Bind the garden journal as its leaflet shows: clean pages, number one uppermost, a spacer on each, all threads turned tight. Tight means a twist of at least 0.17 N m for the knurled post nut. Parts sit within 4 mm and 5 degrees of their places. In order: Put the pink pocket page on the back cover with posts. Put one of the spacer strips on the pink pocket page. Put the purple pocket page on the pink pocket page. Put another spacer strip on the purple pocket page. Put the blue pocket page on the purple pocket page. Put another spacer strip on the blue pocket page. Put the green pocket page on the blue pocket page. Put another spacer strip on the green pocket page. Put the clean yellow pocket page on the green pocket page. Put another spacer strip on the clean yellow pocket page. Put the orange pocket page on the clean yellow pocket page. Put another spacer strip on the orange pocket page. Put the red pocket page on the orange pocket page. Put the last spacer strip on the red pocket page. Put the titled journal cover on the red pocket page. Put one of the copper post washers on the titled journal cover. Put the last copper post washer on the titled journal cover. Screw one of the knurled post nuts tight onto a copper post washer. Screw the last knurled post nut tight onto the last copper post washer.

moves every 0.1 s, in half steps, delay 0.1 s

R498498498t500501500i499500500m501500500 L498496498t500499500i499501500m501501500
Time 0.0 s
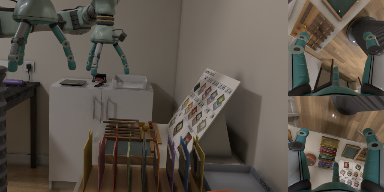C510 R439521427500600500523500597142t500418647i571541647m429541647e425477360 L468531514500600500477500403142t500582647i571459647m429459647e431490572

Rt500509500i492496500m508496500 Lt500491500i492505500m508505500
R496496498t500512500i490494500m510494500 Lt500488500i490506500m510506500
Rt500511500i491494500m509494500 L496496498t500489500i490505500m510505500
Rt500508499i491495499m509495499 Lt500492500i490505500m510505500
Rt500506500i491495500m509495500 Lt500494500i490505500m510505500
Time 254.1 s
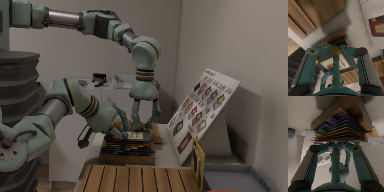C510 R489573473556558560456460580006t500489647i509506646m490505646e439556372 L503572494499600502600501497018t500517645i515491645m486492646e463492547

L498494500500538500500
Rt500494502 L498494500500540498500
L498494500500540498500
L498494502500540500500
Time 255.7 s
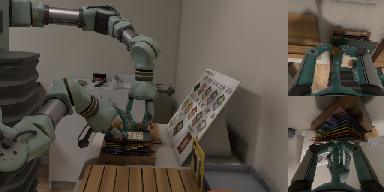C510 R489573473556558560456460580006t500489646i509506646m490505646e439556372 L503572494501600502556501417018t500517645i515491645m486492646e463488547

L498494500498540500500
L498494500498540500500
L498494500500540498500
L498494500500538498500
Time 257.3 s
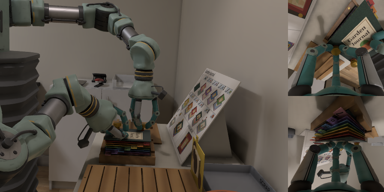C510 R489573473556558560456460580006t500489647i509506646m490505646e439556372 L503572495502600500465500406018t500517645i516492645m486492646e463485546

L498494498498538500500
L498494500498538500500
L498496500500540500500
Rt500495501 L498496500500540500500
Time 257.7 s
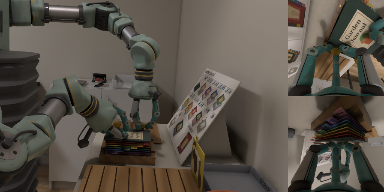C510 R489573473556558560456460580006t500489647i509506646m490505646e439556372 L503572495501600499445500417018t500517645i516492645m486492646e463484546

L498494498500540500500
L498494498500540500500
L498496498500540500500
L498496500500540500500
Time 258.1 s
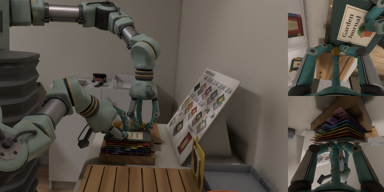C510 R489573473556558560456460580006t500489646i509506646m490505646e439556372 L503572495501600499426500432018t500517645i516492645m486492646e463484546

L498496500500538500500
L498494498500538498500
L496494498500540498500m526511483
Rt500496503 L496494498500540500500
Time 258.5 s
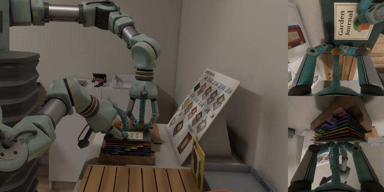C510 R489573473556558560456460580006t500489646i509506646m490505646e439556372 L503572495501600499413500451018t500517645i516492645m486492646e463483546

L496496500500540500500
L498496500500538500500
Rt500496502 L498496500500540500500
L498496498500540500500
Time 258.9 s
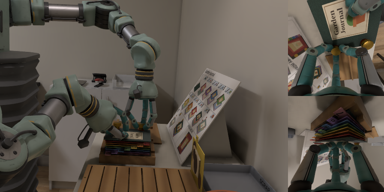C510 R489573473556558560456460580006t500489647i509506646m490505646e439556372 L503572495501600498404501473018t500517645i516492646m486492646e463483546

L496494498500540500500
L496494498500540500500
L496494498500540500500
L498496498500540500500
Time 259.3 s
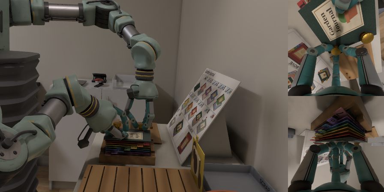C510 R489573473556558560456460580006t500490647i509506646m490505646e439556372 L503572495501600498400501497018t500517645i516491646m486492646e463482545

L498496498498538500500
Rt500495502 L496494498498538500500
L496494498500532500500
hold
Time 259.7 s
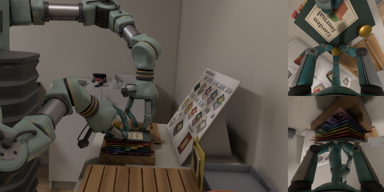C510 R489573473556558560456460580006t500489647i509506646m490505646e439556372 L503572495500600498402500520018t500517645i515492646m486492646e463482545

hold
hold
hold
Lt500489495i487510492m514506493
L496494500t500501500i499500500m501500500
